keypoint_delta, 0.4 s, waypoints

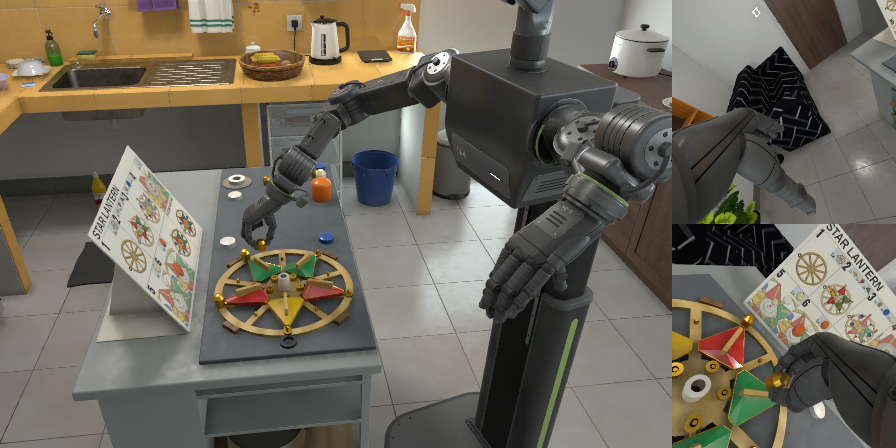R -178 719 1095, 0 100 0, -96 0 -27, 15, tips 12 25 104, 20 52 105, 4 52 105, -9 35 47, -18 35 43. L 213 403 506, 0 100 0, 93 0 36, 81, tips 13 10 103, 18 -89 104, 3 -90 105, -11 -90 102, -24 -88 86. Base. Camera 830, 0 52 85, 100 0 0

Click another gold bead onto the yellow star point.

R562525322485500495513500503t502522492i498489496m500490495r500500500l500500500 L500500499t500500500 B500500500
